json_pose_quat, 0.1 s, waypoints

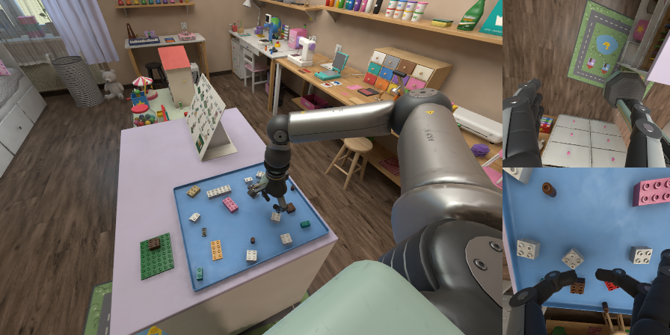R 464 -337 72, 1 0 -100, 100 8 1, 24, tips 0 -22 129, 23 102 129, 0 20 131, -23 102 129. L 421 556 331, 0 0 -100, 0 -100 0, 126, tips 0 76 145, 23 -74 147, 0 -74 147, -23 -74 147. Base. Head -32 43. Camera 125 -43 675, 62 -38 -69, -52 -85 0
{"right": {"position": [0.464, -0.337, 0.072], "rotation": [0.002, 0.678, 0.735, 0.005], "gripper": 0.024, "thumb": [0.000, -0.022, 0.129], "index": [0.023, 0.102, 0.129], "middle": [0.000, 0.020, 0.131], "ring": [-0.023, 0.102, 0.129]}, "left": {"position": [0.421, 0.556, 0.331], "rotation": [0.001, 1.000, 0.000, -0.001], "gripper": 0.126, "thumb": [0.000, 0.076, 0.145], "index": [0.023, -0.074, 0.147], "middle": [0.000, -0.074, 0.147], "ring": [-0.023, -0.074, 0.147]}, "base": [0.000, 0.000, 0.000], "head": [-0.550, 0.759]}

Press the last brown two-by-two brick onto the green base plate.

{"right": {"position": [0.444, -0.407, 0.062], "rotation": [0.002, 0.751, 0.660, 0.005], "thumb": [0.000, -0.021, 0.128], "index": [0.023, 0.103, 0.128], "ring": [-0.023, 0.102, 0.130]}, "left": {"position": [0.421, 0.557, 0.331], "rotation": [0.000, 1.000, 0.000, -0.001]}, "base": [0.000, 0.000, -0.001], "head": [-0.540, 0.759]}
